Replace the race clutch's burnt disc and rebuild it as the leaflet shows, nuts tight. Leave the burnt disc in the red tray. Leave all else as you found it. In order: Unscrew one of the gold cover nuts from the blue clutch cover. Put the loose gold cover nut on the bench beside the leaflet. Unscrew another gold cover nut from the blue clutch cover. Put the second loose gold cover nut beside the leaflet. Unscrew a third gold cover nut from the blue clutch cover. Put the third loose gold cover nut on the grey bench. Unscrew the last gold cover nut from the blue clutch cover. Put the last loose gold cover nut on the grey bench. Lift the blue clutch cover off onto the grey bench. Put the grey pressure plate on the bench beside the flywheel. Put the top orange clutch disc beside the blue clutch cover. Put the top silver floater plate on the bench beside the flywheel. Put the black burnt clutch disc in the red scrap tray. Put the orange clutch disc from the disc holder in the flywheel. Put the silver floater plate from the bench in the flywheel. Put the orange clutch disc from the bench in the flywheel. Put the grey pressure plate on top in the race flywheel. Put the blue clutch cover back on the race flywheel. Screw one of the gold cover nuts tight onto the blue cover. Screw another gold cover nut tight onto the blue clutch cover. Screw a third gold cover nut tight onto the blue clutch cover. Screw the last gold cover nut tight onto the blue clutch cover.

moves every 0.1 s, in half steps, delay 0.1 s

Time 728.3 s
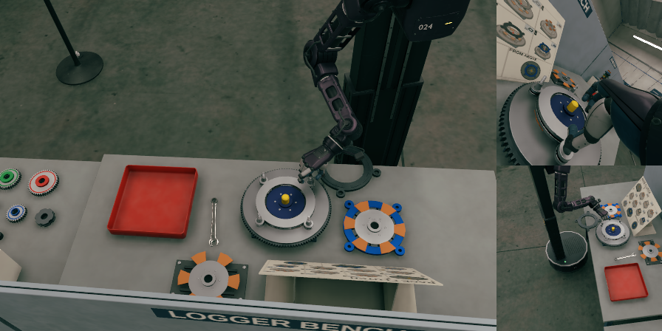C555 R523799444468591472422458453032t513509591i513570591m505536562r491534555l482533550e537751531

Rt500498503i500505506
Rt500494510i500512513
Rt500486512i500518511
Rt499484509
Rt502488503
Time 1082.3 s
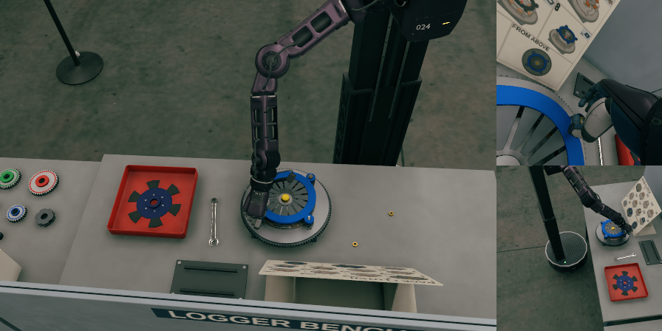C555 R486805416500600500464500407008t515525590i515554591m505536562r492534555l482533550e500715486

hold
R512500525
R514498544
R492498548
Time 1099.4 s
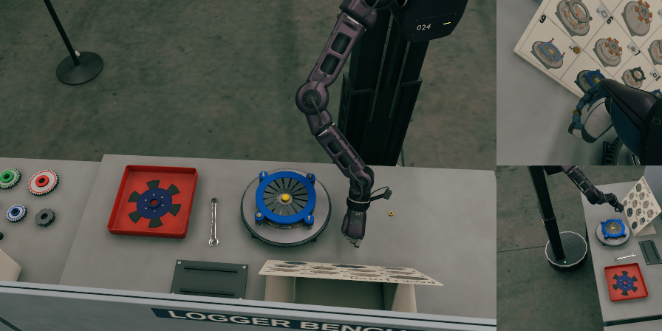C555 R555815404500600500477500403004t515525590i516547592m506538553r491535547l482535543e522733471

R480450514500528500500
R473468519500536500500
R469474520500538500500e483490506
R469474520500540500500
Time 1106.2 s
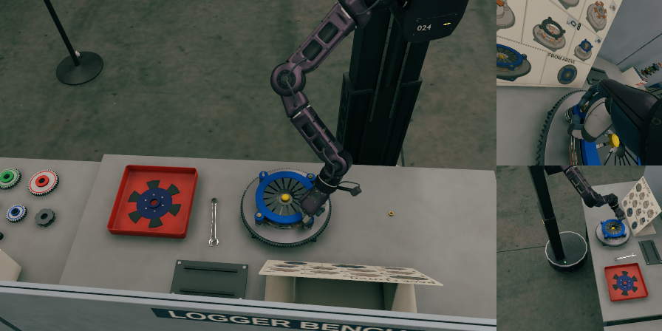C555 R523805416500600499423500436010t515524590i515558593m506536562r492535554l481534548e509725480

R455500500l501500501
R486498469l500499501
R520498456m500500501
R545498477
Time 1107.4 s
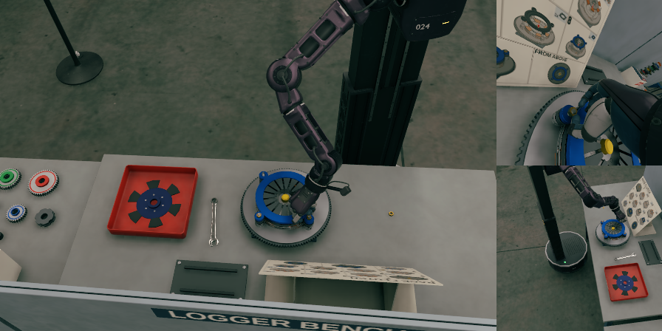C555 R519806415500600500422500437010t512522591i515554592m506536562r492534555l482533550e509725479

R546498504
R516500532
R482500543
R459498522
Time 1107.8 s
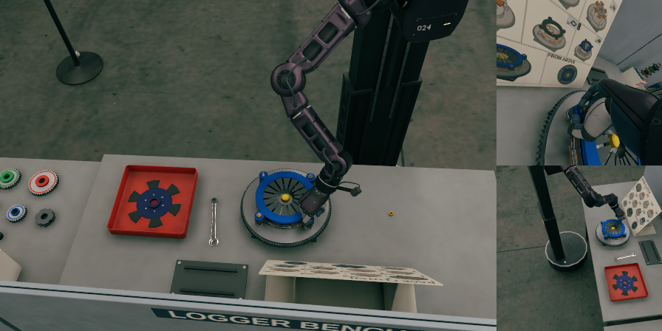C555 R524805416500600499423500436010t515525591i515557593m506536562r492534555l482533550e509725480

R453502500t499500500
R485498471
R521498458
R545498479t501500500
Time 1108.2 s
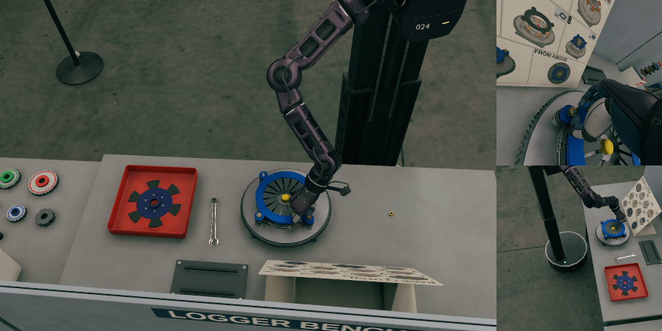C555 R519806415500600500422500437010t511522591i515554592m506536562r492534555l482533550e509725479

R546498504
R517502534t503502499
R483500545
R459498522e477476513
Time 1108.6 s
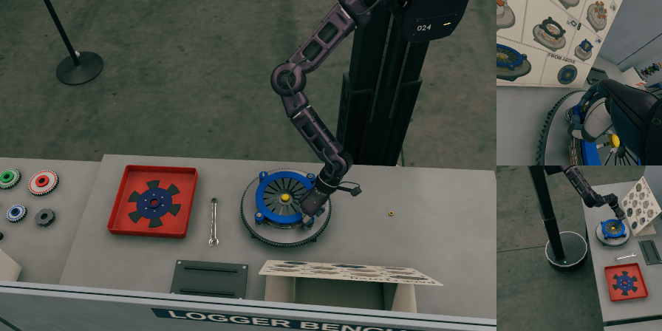C555 R524805416501600499423500436010t515524590i515556592m506536562r492534555l482533550e509726481

R451500501
R483498472t499500500
R519498459
R545500479
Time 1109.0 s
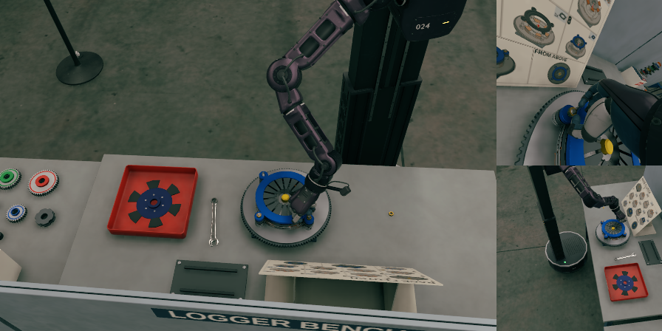C555 R519806415500600500422500437010t511523591i515554592m506536562r492534555l482533550e509725479

R546498504t504502500
R516502532
R482500543
R460498524
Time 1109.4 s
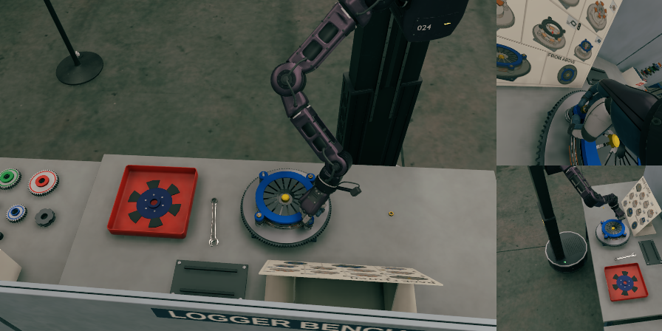C555 R524805416500600499423500437009t515524591i515555592m506536562r492534555l482533550e510726479

R455500500
R486498469
R520498456
R545498479
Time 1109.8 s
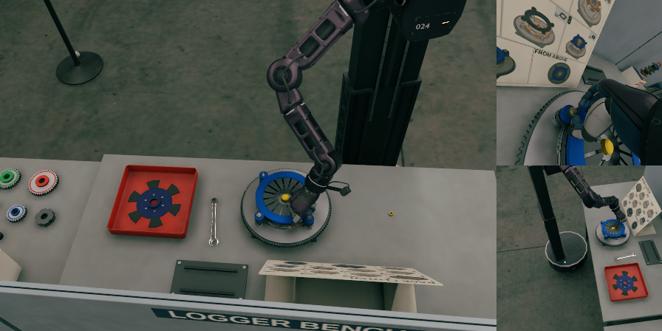C555 R519805415500600500422500437011t511522591i515554592m506536562r492534555l482533550e509725479

R547500506
R517502534t502502499e487492511
R482500543
R459498522
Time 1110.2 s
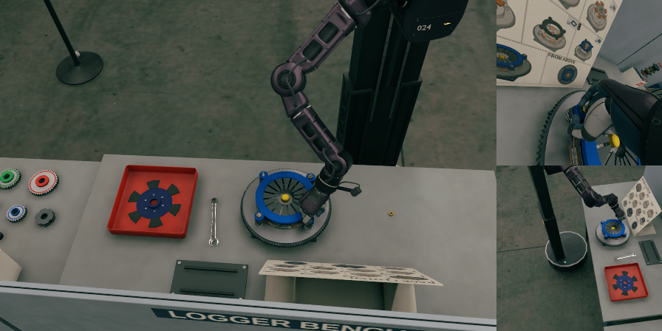C555 R524805416500600499423500436010t515524591i515557593m506536562r492534555l482533550e509725480

R453502500
R485498471
R521498458
R545498479
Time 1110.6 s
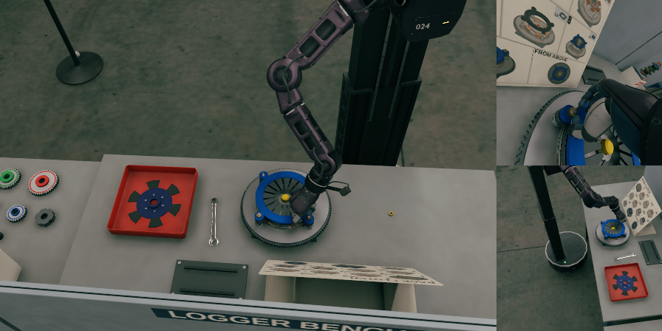C555 R519806415500600500422500437011t512522591i515554592m506536562r492534555l482533550e509725479

R544498505
R517502534t502502499
R483500545
R459498522
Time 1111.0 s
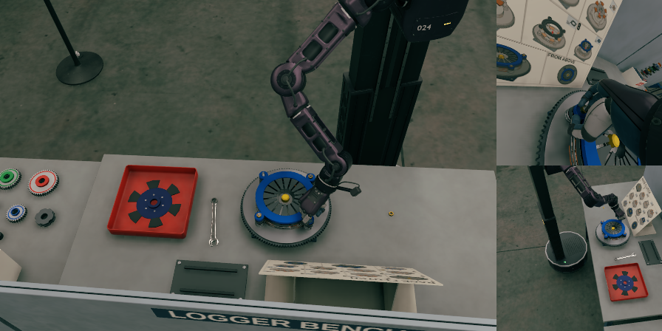C555 R524805416500600499423500436010t515524590i515557593m506536562r492534555l482533550e509725480

R453500500
R485500471
R517500455
R528498462
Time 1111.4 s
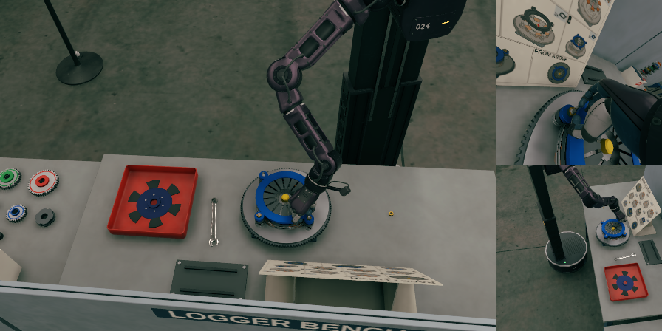C555 R518806415500600500422500437010t513523591i515554592m506536562r492534555l482533550e508724481

hold
Rt505503499
hold
Rt500501500
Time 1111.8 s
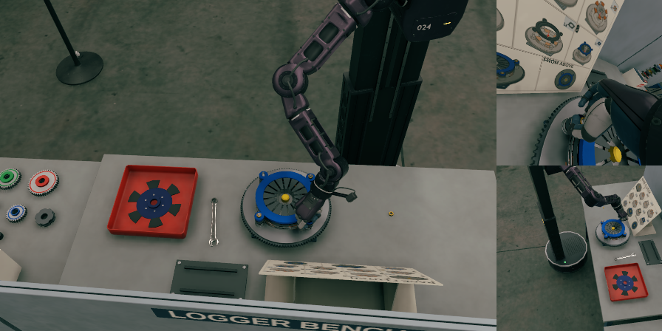C555 R521806411500600500422500437008t515524590i515554592m506536562r492534555l482533550e511726478

Rt499500500
hold
R504498505
hold
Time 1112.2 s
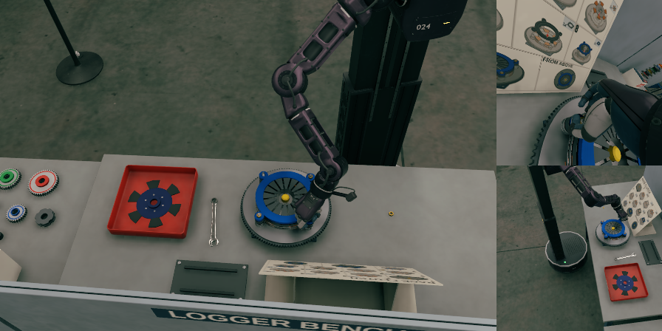C555 R521805411500600500422500437008t515525590i515554592m506536562r492534555l482533550e511726478

hold
hold
R519498516
R532498533e494498507
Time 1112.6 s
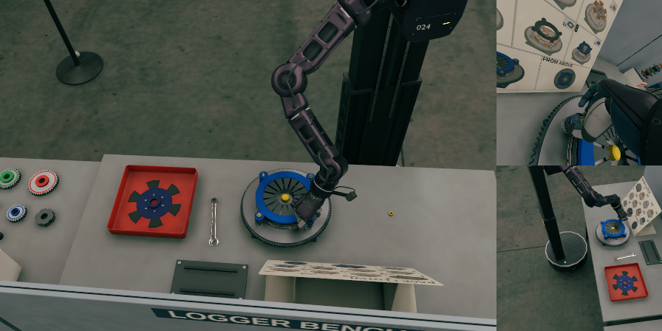C555 R521805412500600500422500437008t515525590i515554592m506536562r492534555l482533550e511726478

R515500546
R485498544
R458502524
R446502505
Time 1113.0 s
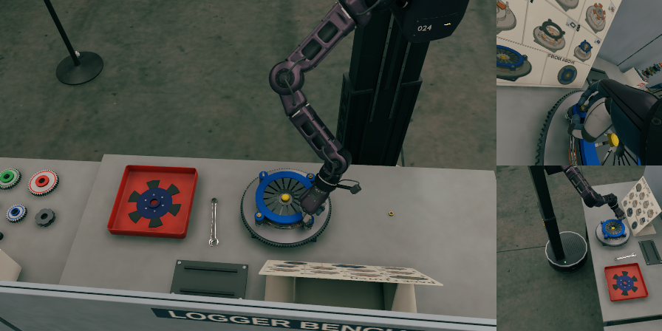C555 R524805416501600499423500436010t515524590i517558593m506536562r492534555l482533550e509725480

R473500485i499495498
R516498464i499499499
R547500478
R551500504i500501500
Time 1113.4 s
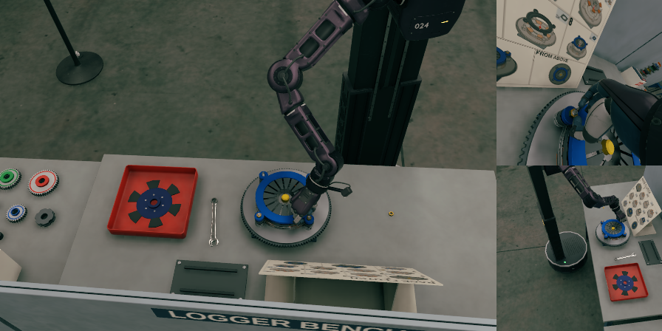C555 R521805414500600500423500437009t512523591i515554591m506536562r492534555l482533550e510726479

R520500531t504501500
R484500542t501500500
R456500525
R444502504i498499501
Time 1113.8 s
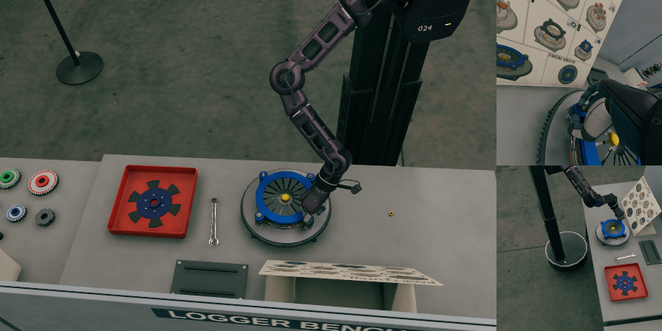C555 R524805416501600499424500435008t515524591i517553591m506536562r492534555l482533550e508725481

R460500485e504496483
R486500480i497506503
R514498491i499502501
R512498510t499502499i500501500
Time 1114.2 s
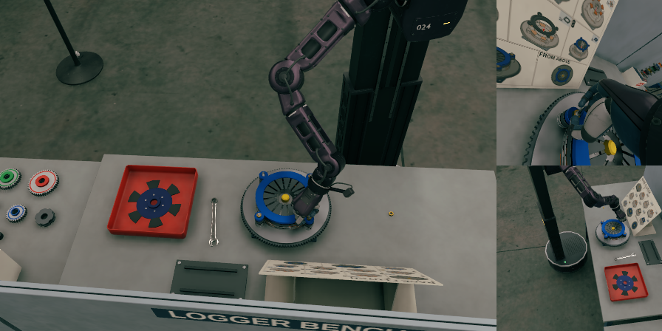C555 R520805414500600500422500437011t515522591i514555592m506536562r492534555l482533550e509725479

R508500516t499502499
Rt500501499
hold
R501498504i500499499
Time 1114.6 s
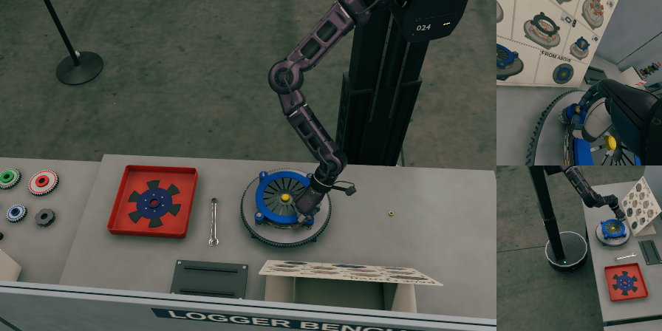C555 R521805416500600500422500437009t514524590i514555592m506536562r492534555l482533550e508725480

hold
Rt500500501
R512500498
R528500496
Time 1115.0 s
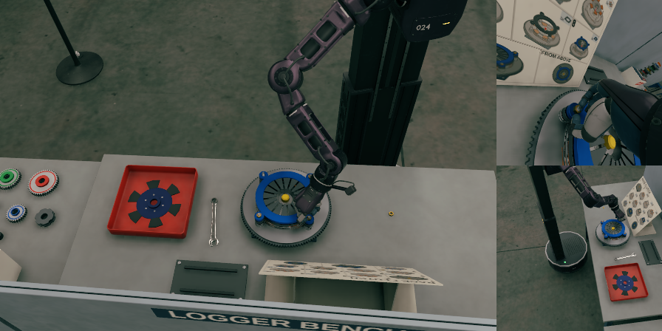C555 R521805416500600500422500437008t515524590i515554591m506536562r492534555l482533550e508725480

R524500506
R502500527i500498500
R475500531
R459500511i501493499
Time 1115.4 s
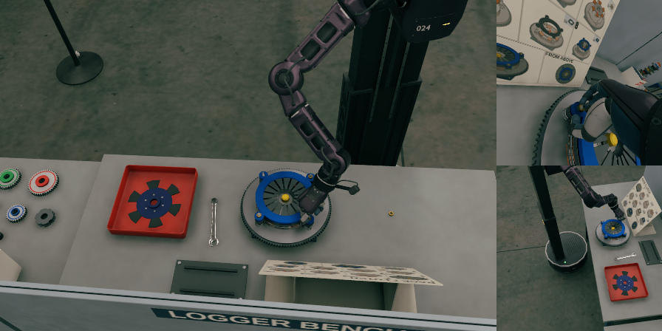C555 R523805417500600500423500437011t515524591i514560593m506536562r492534555l482533550e509726480

R471500481i501493499
R501498457i500498499
R534500466i500501500
R549498494t501501499
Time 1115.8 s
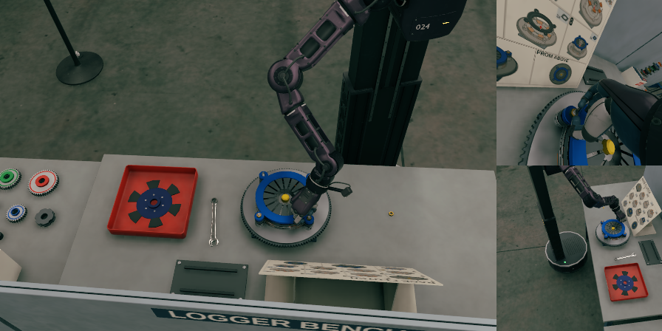C555 R520805414500600500422500437010t512522591i515553591m506536562r492534555l482533550e510726479

R534498521t504503499
R500500545t501501499e477484519
R468498535
R448500515
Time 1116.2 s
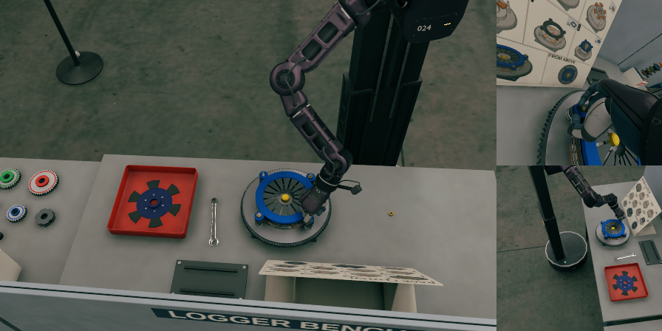C555 R525805416501600499424500436008t515525590i517555592m506536562r492534555l482533550e508725480

R451500495i498499499
R473498478i497503500
R520498480
R543500495i500501500
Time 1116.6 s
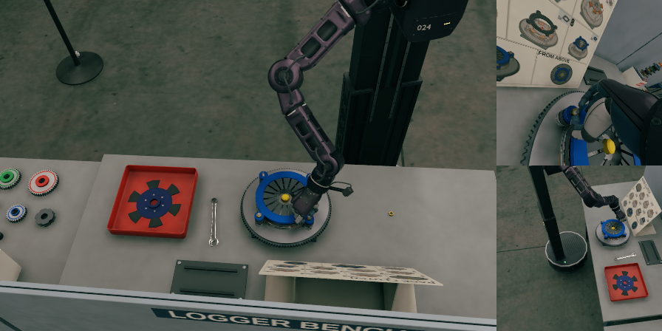C555 R520805415500600500422500437010t514523591i515555591m506536562r492534555l482533550e509725479

R535502519
R505502541
R470500535i500498500
R451500516
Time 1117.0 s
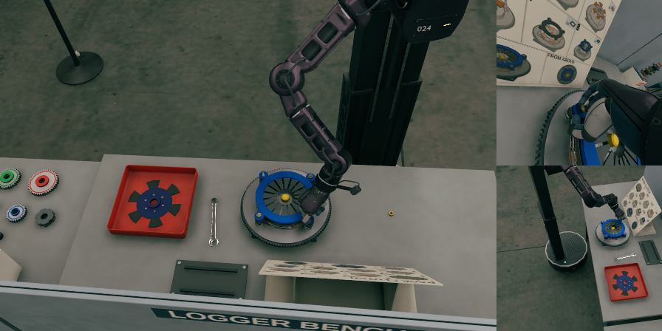C555 R522805417500600500423500437011t515524590i515559592m506536562r492534555l482533550e508725481

R467498487i500494499
R502498459i500497500
R536500465i500499500
R550500492i500501500e515508488
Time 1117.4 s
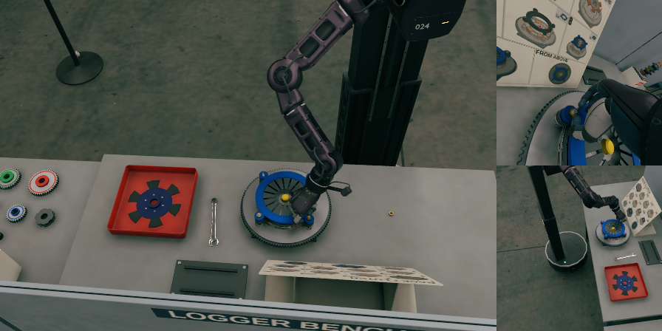C555 R520805414500600500422500437010t511523591i515553592m506536562r492534555l482533550e510726479

R534498521
R500500545
R467500538
R447500513
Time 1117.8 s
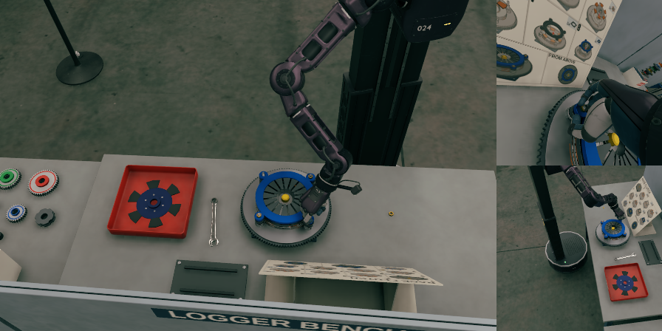C555 R525805416501600499423500436009t514524590i516556592m506536562r492534555l482533550e509725480

R451500495
R475498477i497501501
R523498476i499500500
R547498493
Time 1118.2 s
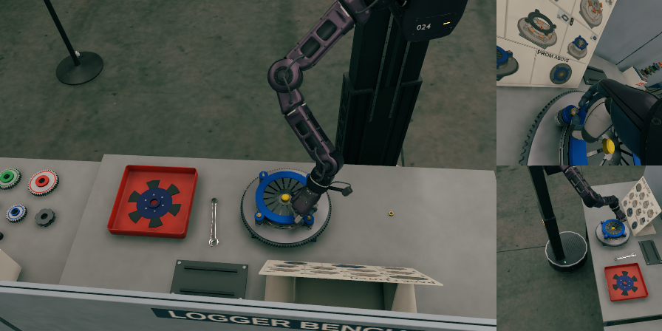C555 R520805415500600500422500437010t513523591i515554592m506536562r492534555l482533550e509725479

R536500516
R504502539
R468500535i500499500
R451502516
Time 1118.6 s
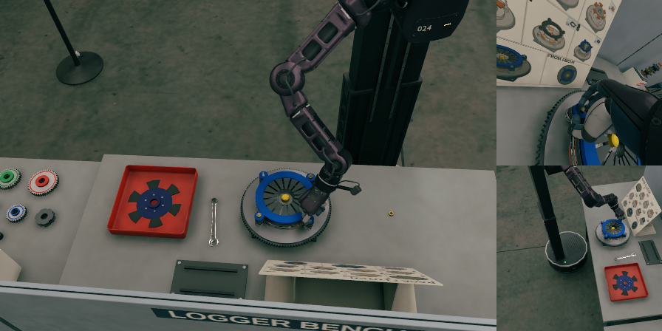C555 R523805416500600499423500436011t515524590i516559593m506536562r492534555l482533550e508725481

R461502493i499494499
R500498461e519506471
R528500466i500499500
R528498494i500501500
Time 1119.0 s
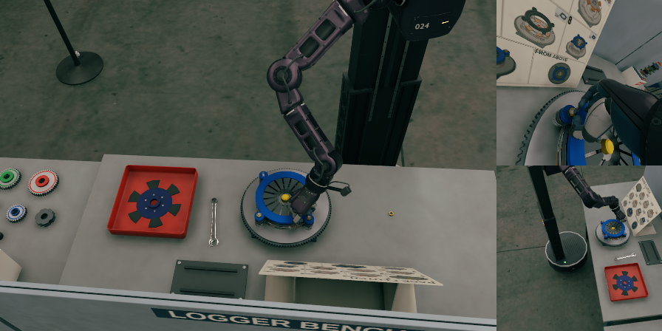C555 R518805415500600500422500437009t510523590i515554592m506536562r492534555l482533550e508725480

R519498512t508501501i500501500
R508500514
Rt501500500
hold
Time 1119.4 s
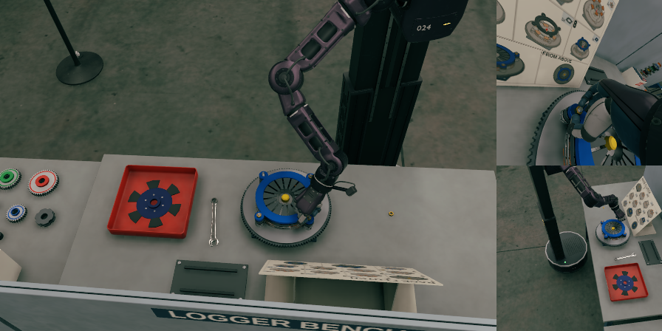C555 R521805416500600500422500437009t516524591i515555592m506536562r492534555l482533550e509725480

hold
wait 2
R502500499
R501500497
hold
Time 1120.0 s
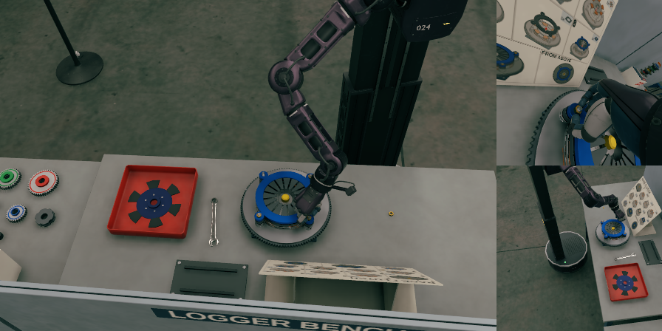C555 R521806416500600500422500437009t515524590i515555592m506536562r492534555l482533550e509725480

hold
hold
R503496501
R503492501
R501486502
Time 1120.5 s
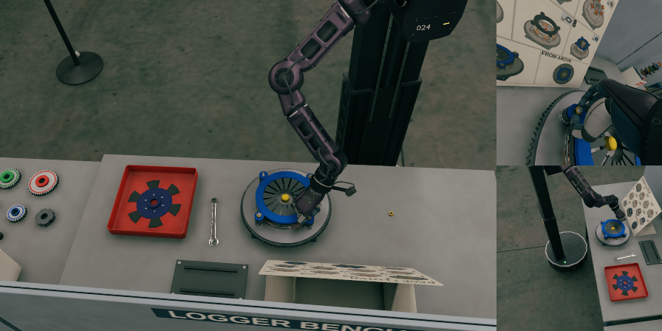C555 R521805416500600500422500437009t515524590i515555592m506536562r492534555l482533550e508725480

R500480500
R502472499
R503468501
R503476501
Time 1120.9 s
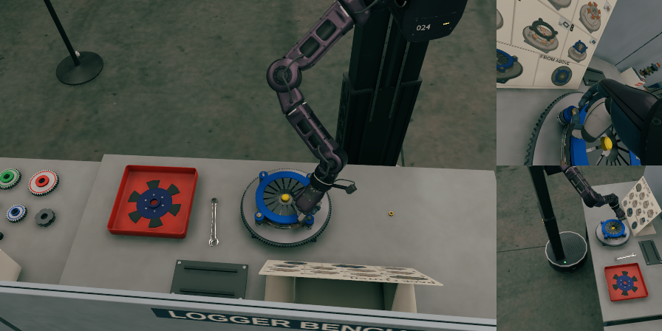C555 R521801416500600500422500437009t515524590i515555592m506536562r492534555l482533550e507722480

hold
hold
hold
R501488502t499496500i499504500
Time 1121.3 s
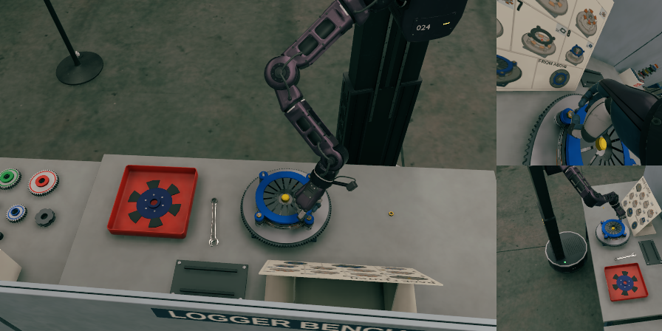C555 R521799416500600500422500437009t515524590i515555592m506536562r492534555l482533550e506722480

R507478502500498500500
R538478499500488500500
R573490494500476500500
R594498494500470500500
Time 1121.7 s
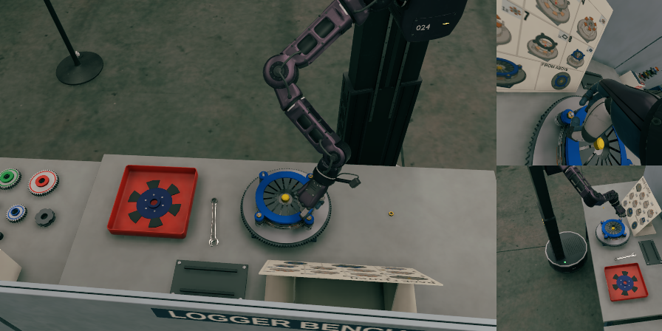C555 R527796415500600500427500431014t514520590i514558592m506536562r492534555l482533550e506722479

R597504498500470500500
R600518509500474500500e532530484
R600532522500480500500
R600544528500486500500
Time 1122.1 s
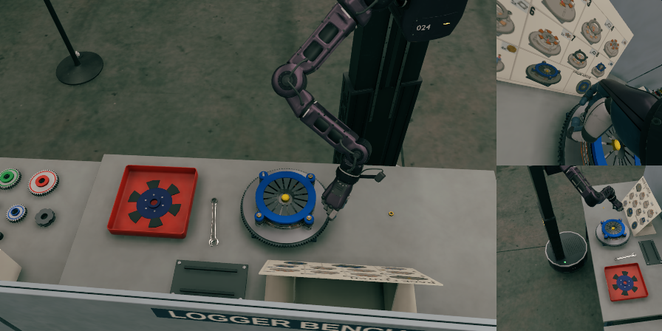C555 R543798416500600500439500421014t514520590i514559592m506536562r492534555l482533550e511726477

R600550533500488500500
R599552535500488500500
R599552535500486500500e559548499
R599552535500486500500e563544498
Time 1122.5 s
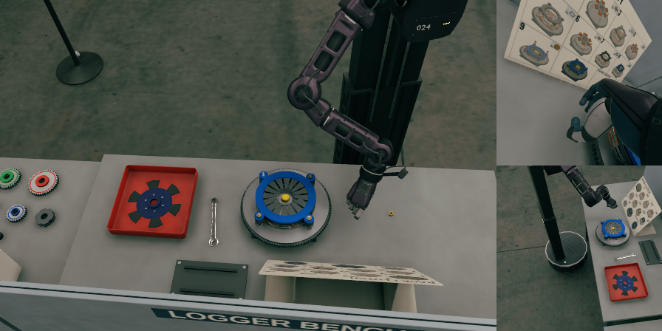C555 R565809423500600500447500415015t514520590i514559592m506536562r492534555l482533550e524738476

R598550534500486500500e566542499
R599552535500488500500e570544504
R594548533499488498500e570540506
R564532523
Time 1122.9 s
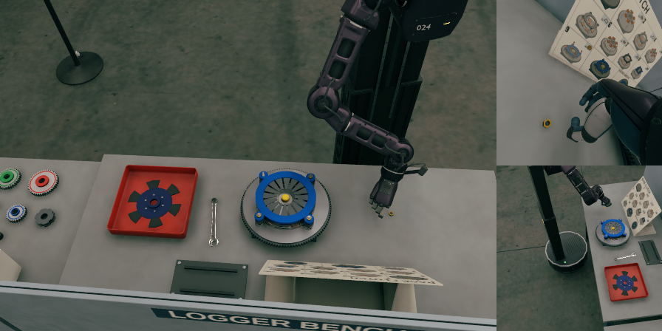C555 R583819429500600500455500411015t514520590i514559592m506536562r492534555l482533550e538746476

R528512511500496500500
hold
hold
hold
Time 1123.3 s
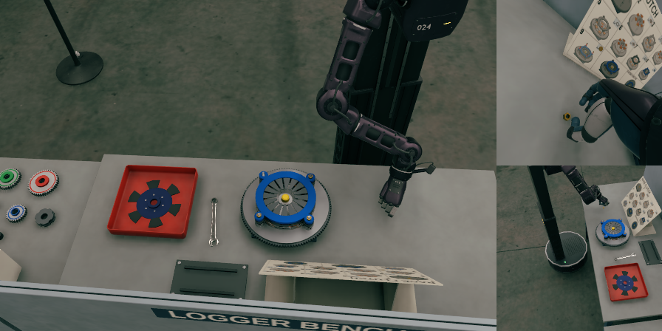C555 R586821430500600500456500410015t514520590i514559592m506536562r492534555l482533550e540748476

hold
R504512500500492500500
R504524499500486500500
R502532499500482500500
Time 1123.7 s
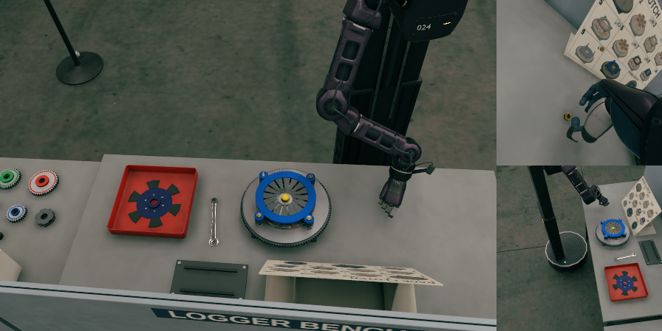C555 R587822430500600500459500409015t514520590i514559592m506536562r492534555l482533550e540748476

R502532499500482500500
R503526501500486500500
R503520501
R501516502
